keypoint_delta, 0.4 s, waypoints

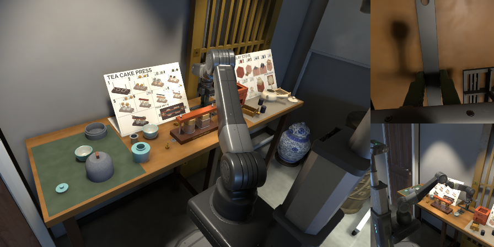R 167 657 1194, 0 100 0, 60 0 -80, 22. Base. Camera 1472, 4 56 83, 100 -7 0

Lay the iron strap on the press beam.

R499382401513499482487499516 B500500500
